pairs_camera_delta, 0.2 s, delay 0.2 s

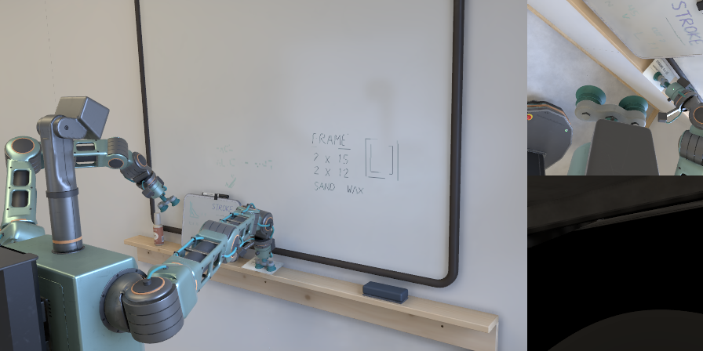R 6 306 1823, 10 86 50, 81 22 -54, 0. L -309 100 1843, 53 70 48, 85 -43 -31, 40. Camera 1592, -4 -98 -17

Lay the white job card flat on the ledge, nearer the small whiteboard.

R: position x=+0 y=+5 z=+2 rotation rx=+0.2 ry=+0.1 rz=-0.2 grip=+40 | L: position x=-10 y=+33 z=+60 rotation rx=+14.0 ry=+6.2 rz=+4.6
